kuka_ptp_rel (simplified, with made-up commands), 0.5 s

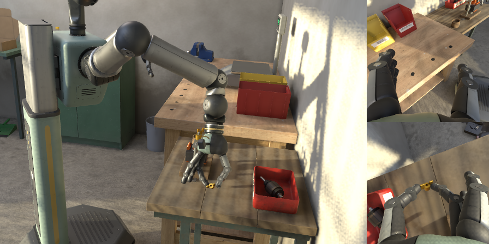R joints 13 120 -42 99 -71 5 -36, 237 -742 58, -21 -33 -92, -58 80 -15, 19, tips 0 -24 145, 23 80 144, 0 13 148, -23 80 144. L joints 50 55 -26 128 -65 8 158, 494 77 205, 29 -83 -48, -95 -19 -25, 126, tips 0 76 145, 23 -74 147, 0 -74 147, -23 -74 147. Torso joints 613. Camera -352 -1507 621, 49 79 -36, 86 -51 5

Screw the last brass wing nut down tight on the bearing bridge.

R: PTP_REL {A1 -34.05, A2 -1.50, A3 25.73, A4 -8.99, A5 -8.73, A6 -3.40, A7 -6.22}
R: GRIP(4.1)
R: SET_thumb({thumb_x 0.0, thumb_y 1.3, thumb_z 0.2})
R: SET_index({index_x 0.0, index_y -1.2, index_z -0.1})
R: SET_middle({middle_x 0.0, middle_y -1.5, middle_z -0.7})
L: PTP_REL {A1 -0.17, A2 0.07, A3 0.03, A4 0.06, A5 0.10, A6 -0.02, A7 -0.08}
